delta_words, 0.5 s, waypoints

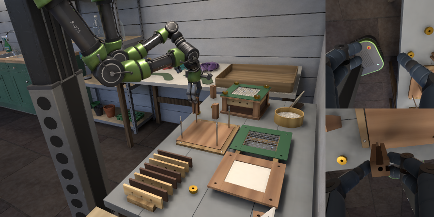R 112 429 1046, -4 100 -6, -51 -7 -86, 20, tips 0 -18 144, 12 19 146, -12 19 146. L 87 360 1315, 0 100 0, 77 0 -64, 53, tips 0 36 145, 12 -35 147, -12 -35 147. Base. Camera 565, -4 40 91, 99 10 0

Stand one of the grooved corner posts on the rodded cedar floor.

R left 1 down 51 away 1 tipaway 0 close 15t500526488i500475489m500475489 L right 1 near 1 open 1t500500500i500499500m500499500
